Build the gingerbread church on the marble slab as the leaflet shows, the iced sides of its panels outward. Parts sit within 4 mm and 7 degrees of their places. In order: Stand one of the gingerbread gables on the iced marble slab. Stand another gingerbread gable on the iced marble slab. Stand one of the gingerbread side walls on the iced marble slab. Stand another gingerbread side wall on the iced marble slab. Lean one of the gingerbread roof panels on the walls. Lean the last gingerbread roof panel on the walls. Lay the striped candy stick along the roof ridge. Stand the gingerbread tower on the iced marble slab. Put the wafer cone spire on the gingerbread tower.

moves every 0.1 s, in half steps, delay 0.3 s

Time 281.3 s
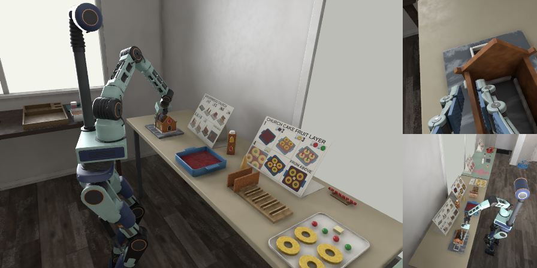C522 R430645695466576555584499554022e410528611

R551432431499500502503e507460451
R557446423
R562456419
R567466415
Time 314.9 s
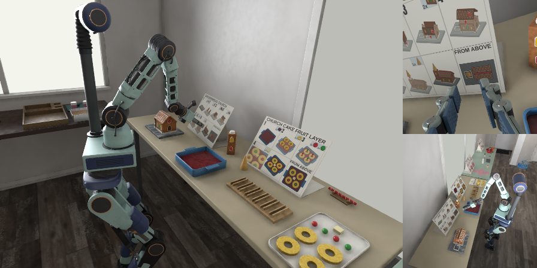C522 R508631625553559560566515427032e467514537

B514468499
B515466500
B516465500
B516464500
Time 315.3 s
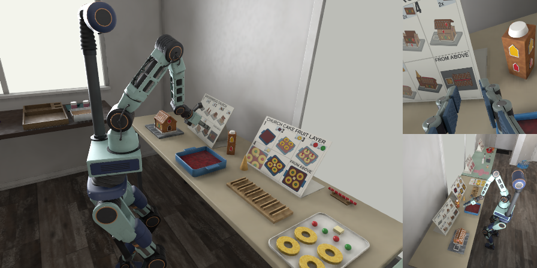C522 R518631614553559560566515426032e477514526

B516464499
B517463499
B517462500
B517461500
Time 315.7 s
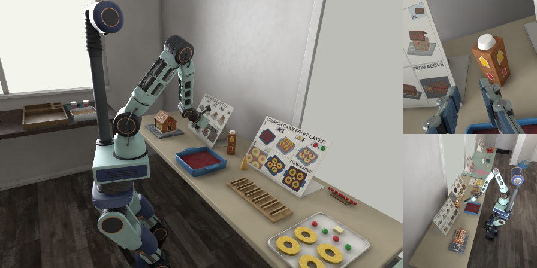C522 R529631601553559560566515426032e488514513

B518461500
B518460499
B518460499
B518459500
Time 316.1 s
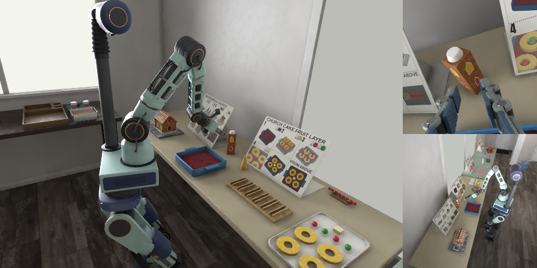C522 R542631587554559560566515426032e500514499

B518459500
B518459500
B518459499
B518459499
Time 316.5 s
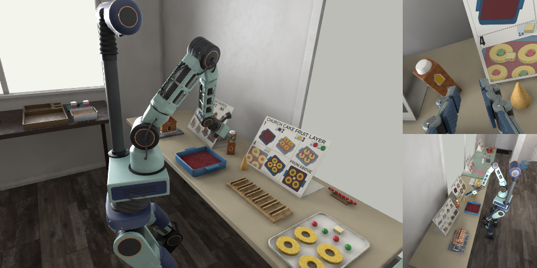C522 R554631572554559560566515426032e513514485

B518460500
B518461500
B518461500
B518461499
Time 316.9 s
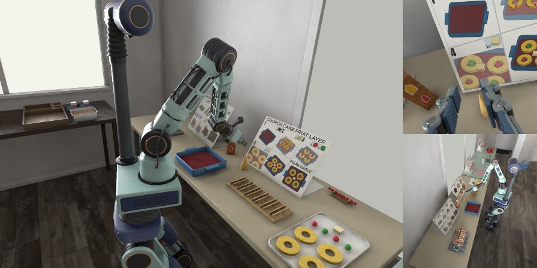C522 R567631557554559560566515426032e526514470

B517461499
B517462500
B517463500
B516465500
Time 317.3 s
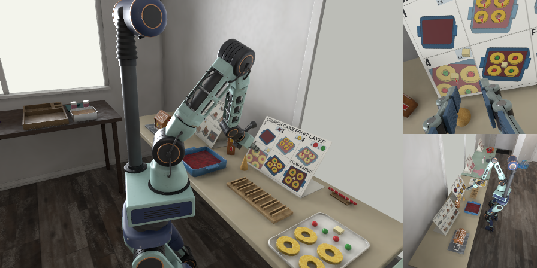C522 R580631543554559560566515426032e538514456

B515466499
B515466499
B515467500
B514469500
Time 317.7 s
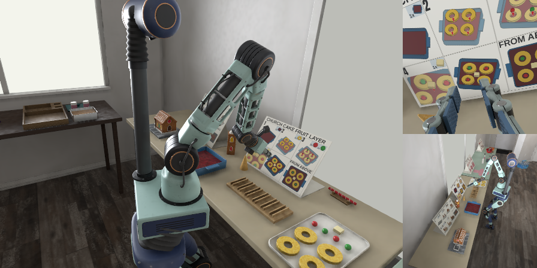C522 R591631530554559560566515426032e549514443

B513470500
B513471500
B512473500
B511475499
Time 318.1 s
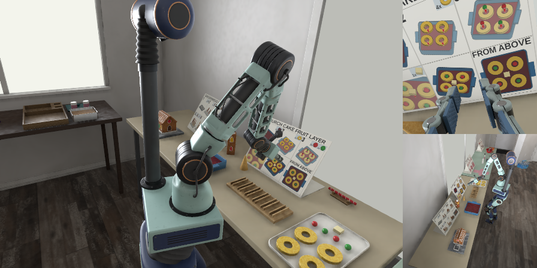C522 R601631518554559560566515426032e559514431

B511476499
B510478500
B509480500
B508482500
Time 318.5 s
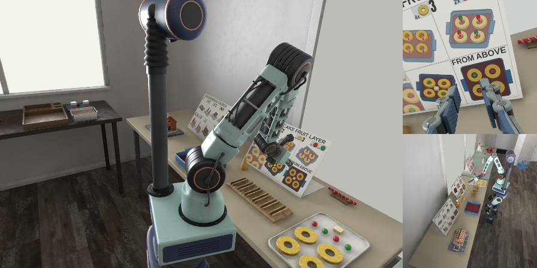C522 R609631509554559560565515426032e568514422

B508483500
B507485500
B506487500
B505489500
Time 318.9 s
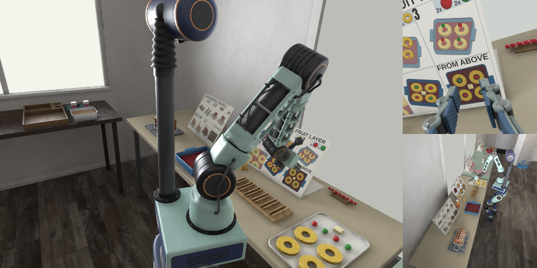C522 R615631502554559560565515426032e573514415

B504491500
B503493500
B502495500
hold
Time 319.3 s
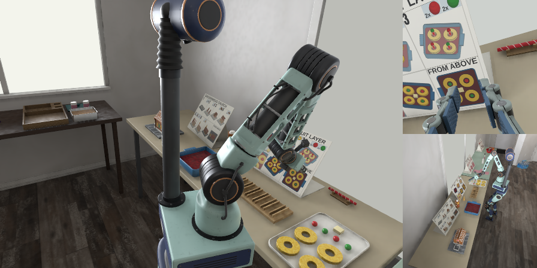C522 R619631498554559560565515426032e577514411

hold
hold
hold
hold
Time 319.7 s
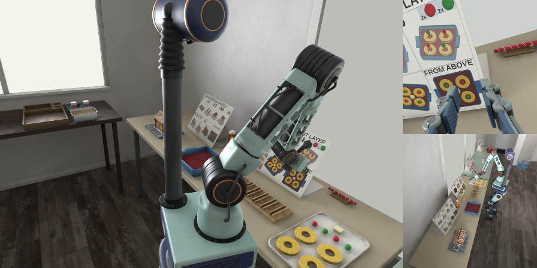C522 R620631497554559560565515426032e578514410

R518508498495490497500e545528453
R538516497492478494500e580558409
R554520491490472493500e584574393
R551520494490466490500e567574403
R548522494490466490500e551566423
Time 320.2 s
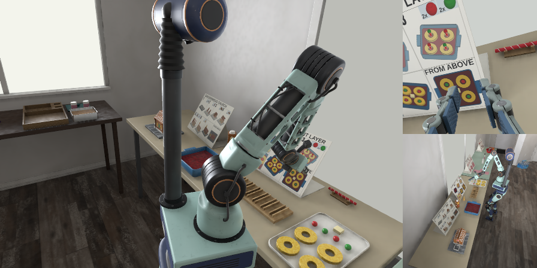C522 R622632497552560560569512429032e586520401

R550526491488466489500e536554445
R550528491487468491500e526544462
R548526490487468491500
R548526490490468490500
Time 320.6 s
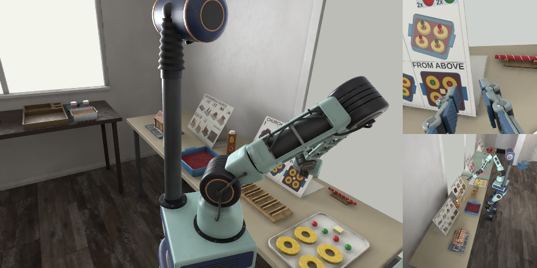C522 R633637496541563566585501447032e597533385

R547526488487466491500
R551526486487468491500
R548522490487468491500
R552522492487468491500
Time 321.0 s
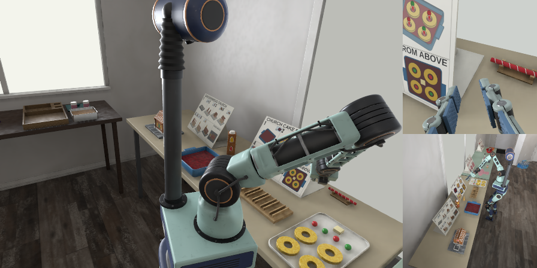C522 R644643494529567569595491470032e601539383

R553520497487468491500
R552518502487468491500
R553514507487468491500
R554512513488470489500
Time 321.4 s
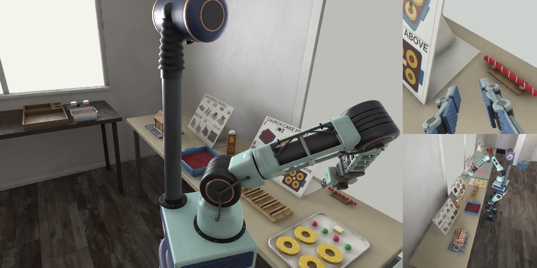C522 R655648492516572568598482495032e604543390

R554512517486470488500
R551512518485470490500
R549514521487470491500
R543518522488474492500
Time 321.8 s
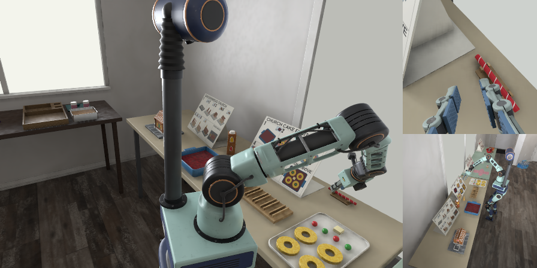C522 R667651494505577563595476521032e608549404

R531518519493480493500
R516510511496490495500
hold
hold
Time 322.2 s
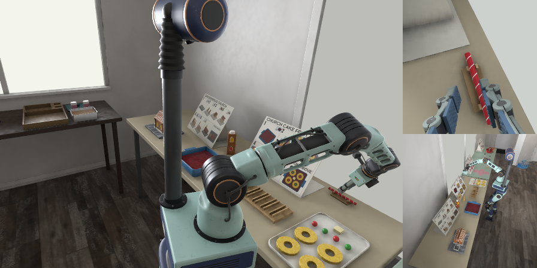C522 R676654499497583556586474544032e610562419

hold
R502500501
R501502503
R499514509e499508516
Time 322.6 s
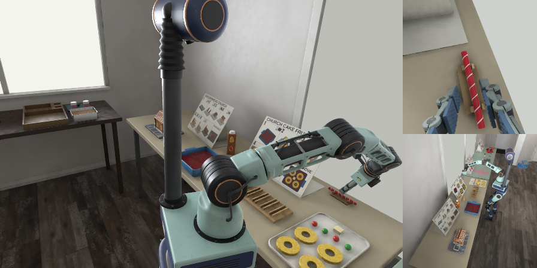C522 R678655500497583555584473546032e610563420

R500526517500500500492e498520528
R499536526e497530532
R499540526e497534532
R501534520e496530527
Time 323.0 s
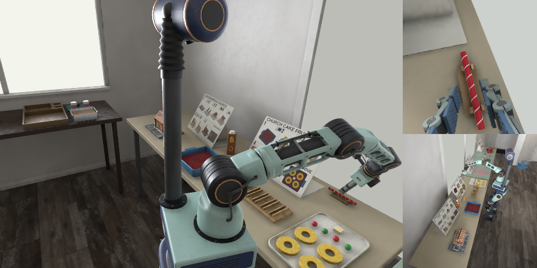C522 R678657501497583555585473546032e610565423

R501524513
R500512507
hold
hold
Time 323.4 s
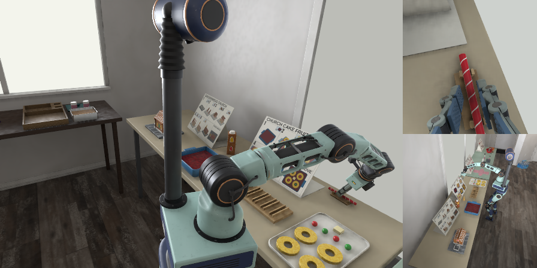C522 R677664506496583555584473546024e609572428

R500498500501500498485
hold
hold
hold
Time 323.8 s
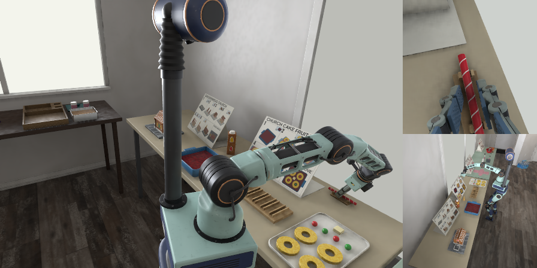C522 R677665506497583555584472546023e609572428

hold
R500500500499500502497
R500500500499500502497
R500502500500498500497
R500500500501498498497
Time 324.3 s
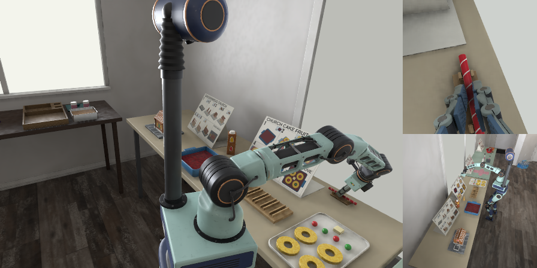C522 R677665506497583556584472546011e609572428

R500500500500500500500
hold
hold
R494480491
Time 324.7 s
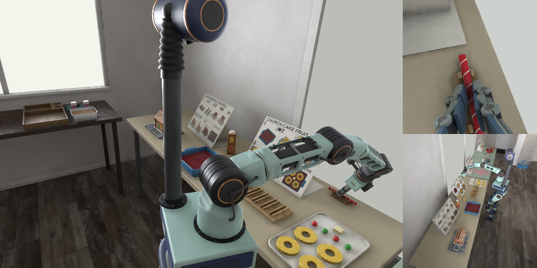C522 R677665506497583556584472547011e609572428

R485458480e485434497
R467440460e473398493
R448436445e461380486
R439430441e455380477
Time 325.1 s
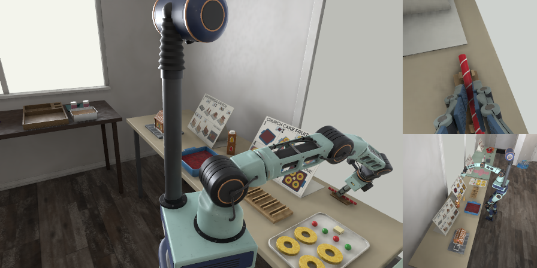C522 R677662505497583556584472546011e608566428

R433426449e450390470
R430424464e446402470
R427420476
R424418494
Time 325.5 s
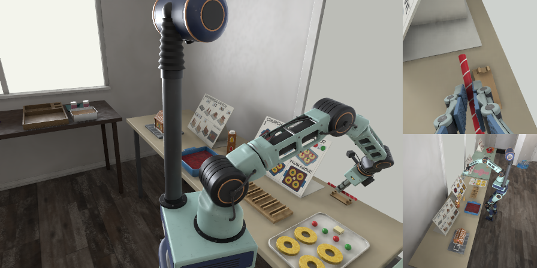C522 R666648494498583556584471546011e599540423

R423420510
R423422527498498503500
R428426541
R429430553497498505500
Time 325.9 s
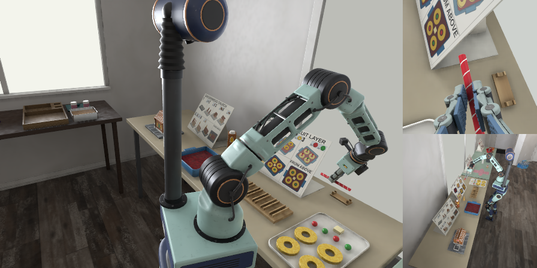C522 R650631490498583556584471546011e584521418

R432434563495498507500
R435438569495496507500
R440442573495496507500
R441446576495498507500
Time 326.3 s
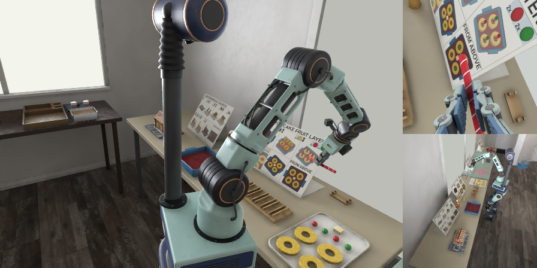C522 R634615499496584554585474547011e571512421

R440450580497498505500
R441452583497498505500
R441456583498498506500
R441462583498498506500
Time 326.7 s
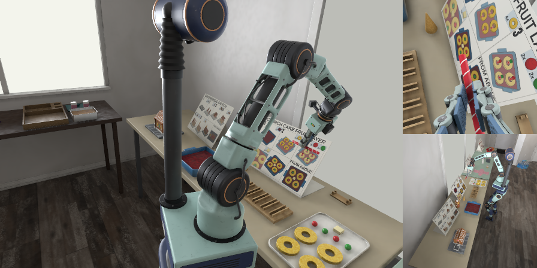C522 R620603515491586551585480549011e564510427

R437468585498498506500e478512546
R429478585498498506500e470514554
R423488583499498504500e469516552
R423502576498498503500e469520549
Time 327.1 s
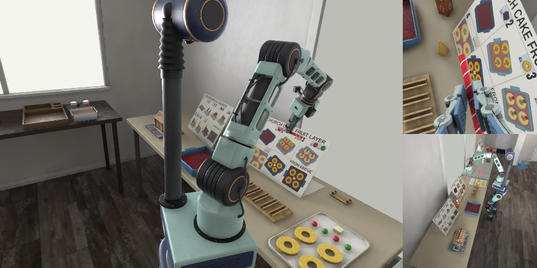C522 R607593532487586549585485551011e560512436

R420512571498500506500e468520551
R415526568498498506500
R415534560499498504500
R414540555499498504500
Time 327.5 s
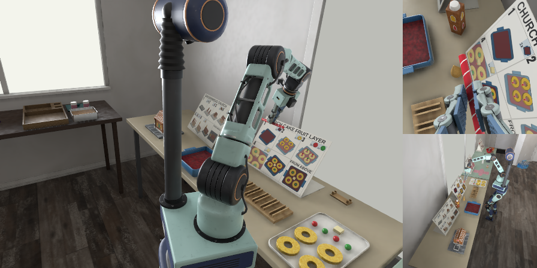C522 R590592550482587546584489553011e552516447

R419540547498498506500e467522538
R436534536
R454526524501500503500
R478514511
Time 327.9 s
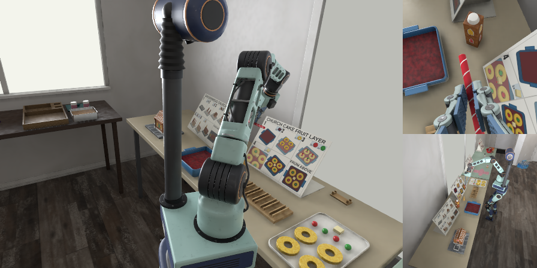C522 R571600562478587544584494554011e546521456

hold
hold
hold
hold
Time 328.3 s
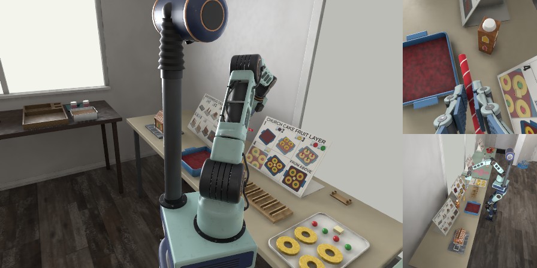C522 R562605567476587544584495554011e544523458

hold
B499501500
B499503500
B498506500
B497509500
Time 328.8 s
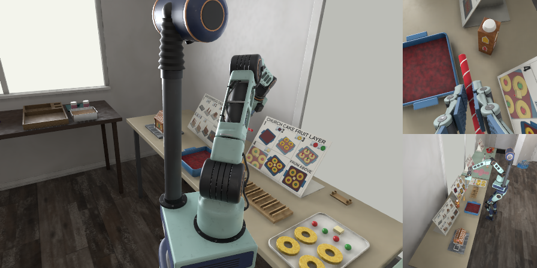C522 R562604567476587544584495554011e544523458

B495511500
B494513500
B493515500
R500500500498500499500 B493518500
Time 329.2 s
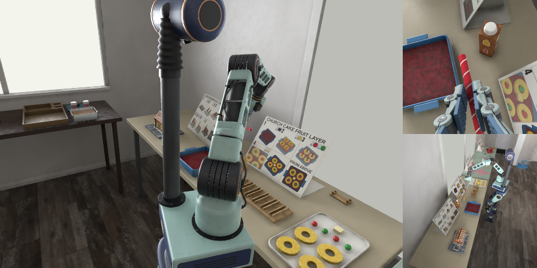C522 R560604570476587544584495554011e542522461

B492520500
B491522500
B490524500
B490526500
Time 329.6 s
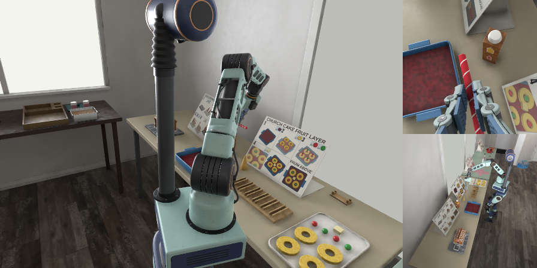C522 R555604576477587544584495554011e536523468

B489528500
B488530500
B487531500
B487532500
